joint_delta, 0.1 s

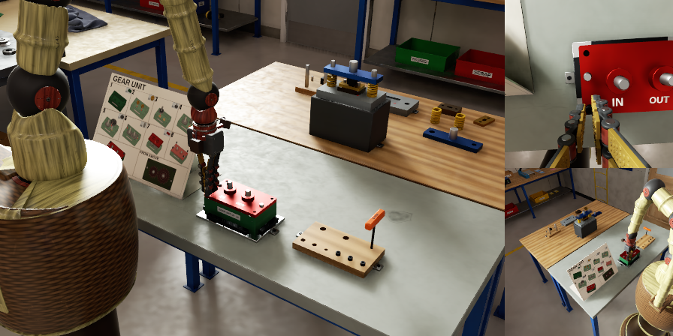R joints 14 14 49 104 0 13 163, 432 -98 98, 1 0 -100, 6 -100 0, 9. Torso joints 415. Base. Camera -575 -1124 981, 66 56 -50, 65 -76 0

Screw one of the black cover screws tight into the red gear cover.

R501500501500505498505510 B500500500
